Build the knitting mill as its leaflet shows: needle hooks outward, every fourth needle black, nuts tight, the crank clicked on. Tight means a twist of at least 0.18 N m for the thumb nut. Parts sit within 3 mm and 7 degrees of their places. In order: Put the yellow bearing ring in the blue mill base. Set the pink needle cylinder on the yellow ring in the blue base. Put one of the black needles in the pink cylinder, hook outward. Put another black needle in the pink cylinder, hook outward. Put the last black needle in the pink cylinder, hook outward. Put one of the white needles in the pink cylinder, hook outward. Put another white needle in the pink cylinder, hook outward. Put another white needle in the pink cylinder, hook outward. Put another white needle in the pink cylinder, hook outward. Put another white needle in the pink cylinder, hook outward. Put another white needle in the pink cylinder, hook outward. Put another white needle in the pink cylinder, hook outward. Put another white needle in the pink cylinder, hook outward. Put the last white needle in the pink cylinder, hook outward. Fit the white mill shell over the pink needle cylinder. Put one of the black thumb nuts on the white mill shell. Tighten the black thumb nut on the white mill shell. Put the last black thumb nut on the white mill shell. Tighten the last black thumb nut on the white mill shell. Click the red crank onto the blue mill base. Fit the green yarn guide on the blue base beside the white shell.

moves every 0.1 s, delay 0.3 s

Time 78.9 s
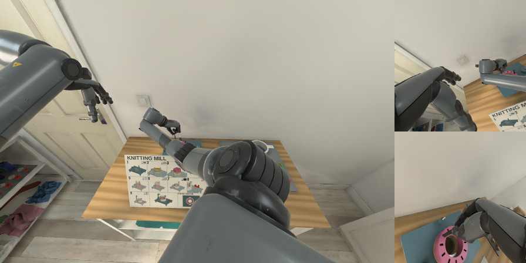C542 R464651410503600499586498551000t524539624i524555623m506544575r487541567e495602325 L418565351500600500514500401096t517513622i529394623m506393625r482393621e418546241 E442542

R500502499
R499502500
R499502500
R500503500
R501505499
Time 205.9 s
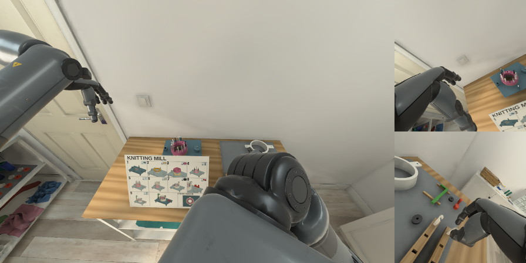C542 R597673344500600500600500498006t524531624i525563625m506544575r487541567e579605256 L418565351500600500514500401096t517513622i529394623m506393625r482393621e417546241 E442542

Rt500505500i500494498
Rt500505500
Rt500506500i499494498
hold
Ri500496499
Rt500502499i499495498
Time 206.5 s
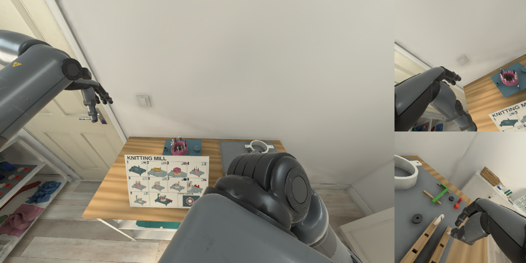C542 R597673344500600500600500498000t524536624i524558623m506544575r487541567e579605256 L418565351500600500514500401096t517513622i529394623m506393625r482393621e417546241 E442542

hold
Ri499495498
R500500500t501503499
Rt501504498
Rt501505498i500495498
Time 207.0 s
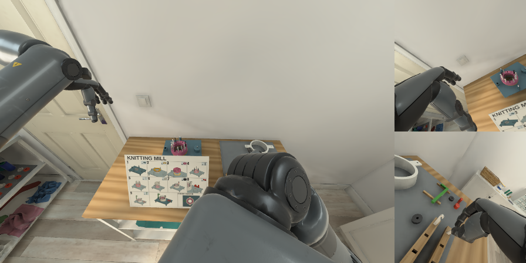C542 R597673344500600500600500498000t525538623i524555623m506544575r487541567e579605256 L418565351500600500514500401096t517513622i529394623m506393625r482393621e417546241 E442542

hold
R500496500
R500491500
R500486499
R500483499e505494498
R500480500e506493498
R499478501e505494498
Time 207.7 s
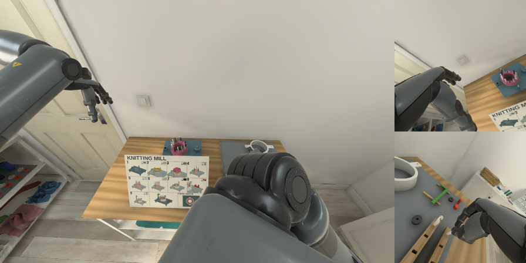C542 R597670344500600500600500498000t525538623i524554622m506544575r487541567e579604255 L418565351500600500514500401096t517513622i529394623m506393625r482393621e417546241 E442542

R495478503500497500500e505495499
R487479507500491500500
R471483516499481500500
R457487525499472501500e510494512
R449490530500467501500e504501514
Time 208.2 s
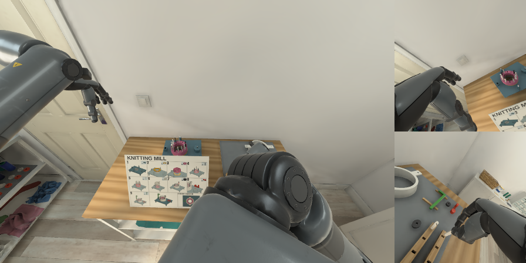C542 R593658346500600500600499508000t525538623i524554622m506544575r487541567e582601254 L418565351500600500514500401096t517513622i529394623m506393625r482393621e417546241 E442542

R447490531500466501500e501505516
R446489532499466501500e505502522
R447488532499466501500e510496529
R447489531500465501500e510494532
R447489531500465501500e508494535
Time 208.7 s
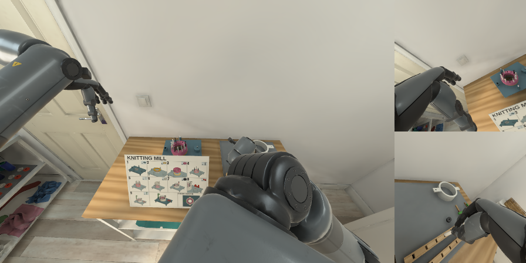C542 R568652360500600499581501559000t525538623i524554622m506544575r487541567e585601263 L418564351500600500514500401096t517513622i529394623m506393625r482393621e417546241 E442542

R447489531499466501500e506494539
R446489531499466501500e503493543
R446488531499465501500e500491545
R447488532499465501500e497490547
R447488532499466501500e493488549
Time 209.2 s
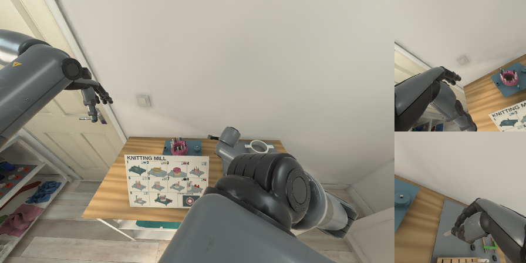C542 R539646377501600497528503596000t525538623i524554622m506544575r487541567e589598284 L418564351500600500514500401096t517513622i529394623m506393625r482393621e417546241 E442542

R447488532499466501500e488486550
R446488532500466501500e484484551
R446489531500466500500
R446488531499466500500
R447488532499466500500
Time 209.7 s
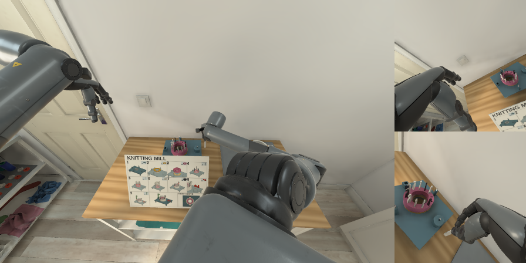C542 R510640394503600496465505593000t525538623i524554622m506544575r487541567e583591311 L418564351500600500514500401096t517513622i529394623m506393625r482393621e417546241 E442542

R448492531499466501500
R452499529500469501500
R467515521500479501500
R483531510500489501500
R494535502
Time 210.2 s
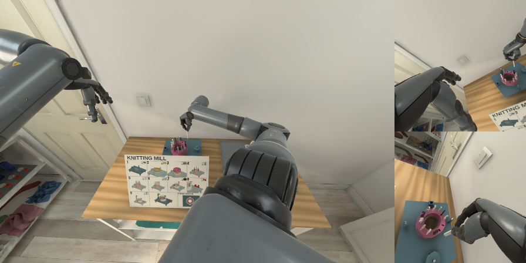C542 R482637410507600498417507555000t525538623i524554622m506544575r487541567e563582336 L418564351500600500514500401096t517513622i529394623m506393625r482393621e417546241 E442542

R499528500
R501515500500500500500
R500505500
hold
hold
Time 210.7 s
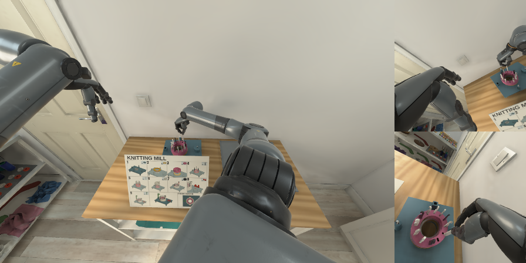C542 R477651413506600498411507546000t525538623i524554622m506544575r487541567e554588338 L418564351500600500514500401096t517513622i529394623m506393625r482393621e417546241 E442542

hold
hold
hold
R499499499501498500500
R497499498501495501500
R496500497501494501500
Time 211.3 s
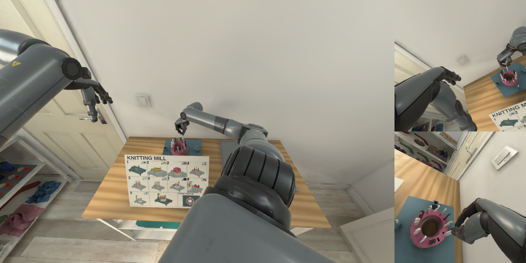C542 R477651413506600498411507546000t525538623i524554622m506544575r487541567e554588338 L418564351500600500514500401096t517513622i529394623m506393625r482393621e417546241 E442542

R497501498
R499502499500498500500
R500502499
R500502499
R500502499
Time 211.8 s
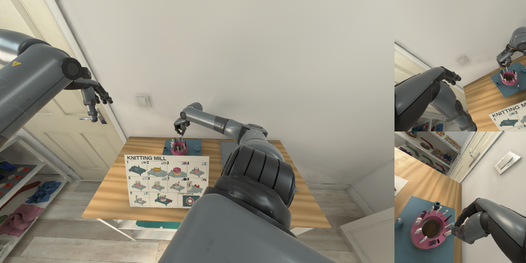C542 R476651412506600500408505540000t525538623i524554622m506544575r487541567e554588338 L418564351500600500514500401096t517513622i529394623m506393625r482393621e417546241 E442542

R500502500
hold
R500501500
R500503500
R500505499
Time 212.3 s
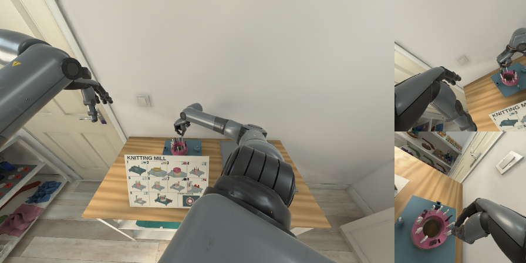C542 R476652412506600500408505539000t525538623i524554622m506544575r487541567e554589338 L418564351500600500514500401096t517513622i529394623m506393625r482393621e417546241 E442542

R500505499
R500505500
R500505500
R500506500
R500506500
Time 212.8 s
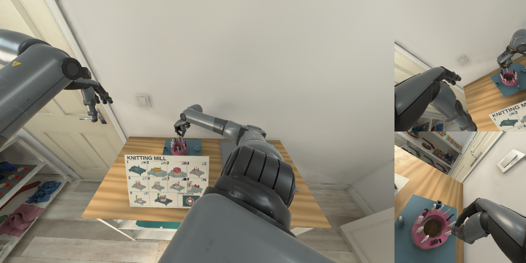C542 R476655412506600500408505539000t525538623i524554622m506544575r487541567e553590338 L418564351500600500514500401096t517513622i529394623m506393625r482393621e417546241 E442542

R499505500
R499505500
R500506499
R501506499
R501505500
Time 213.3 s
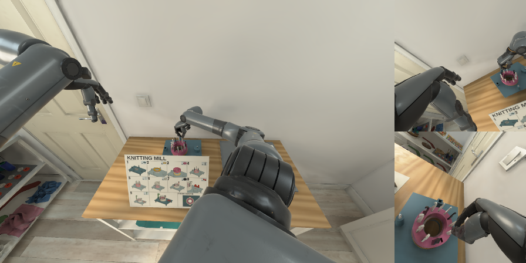C542 R476658412506600500408505539000t525538623i524554622m506544575r487541567e552591337 L418564351500600500514500401096t517513622i529394623m506393625r482393621e417546241 E442542

R500504500
hold
R500501500
R500500500
hold
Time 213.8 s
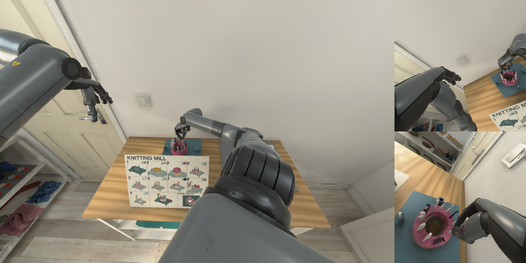C542 R476660412506600500408505539000t525538623i524554622m506544575r487541567e551592337 L418564351500600500514500401096t517513622i529394623m506393625r482393621e417546241 E442542

Rt499494501i500503500
Rt499491502
Rt498489502
Rt499496501i500505502
Rt500503500i500506502
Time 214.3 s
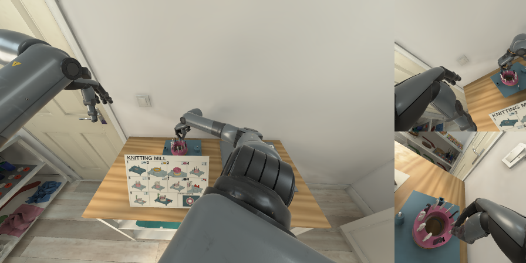C542 R476661412506600500408505539000t524534624i524556622m506544575r487541567e551592337 L418564351500600500514500401096t517513622i529394623m506393625r482393621e417546241 E442542

Rt501506499
Ri501506502
hold
Ri500504501
Ri500501500
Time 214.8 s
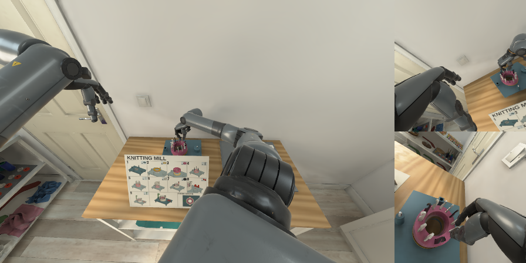C542 R476660412506600500408505539002t524534624i525560624m506544575r487541567e551592337 L418564351500600500514500401096t517513622i529394623m506393625r482393621e417546241 E442542

Ri500499499
Ri500497499
Ri499496499
Ri499496499
R500498500i500498500
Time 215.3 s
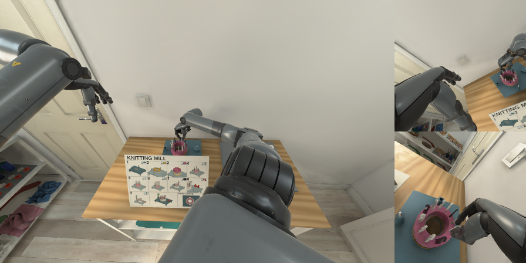C542 R476660412505600500408505539002t524534624i525562624m506544575r487541567e551592337 L418564351500600500514500401096t517513622i529394623m506393625r482393621e417546241 E442542

R500492500i500500501
R500486500
R500482499i500501501
R503482498500502500500
R509485496500506500500
